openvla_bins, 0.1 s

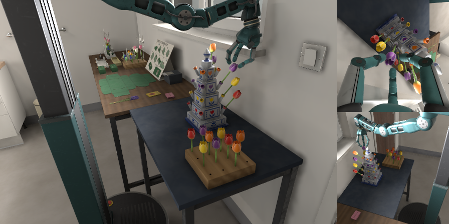R 294 -222 972, -27 71 66, -71 -60 36, 38, tips 0 -28 152, 24 14 152, -24 14 152. Base. Camera 608, -7 -88 -46

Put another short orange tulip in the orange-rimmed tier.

128 129 118 127 128 128 67 128 128 128 128 128 128 128 128 128 128 128 128
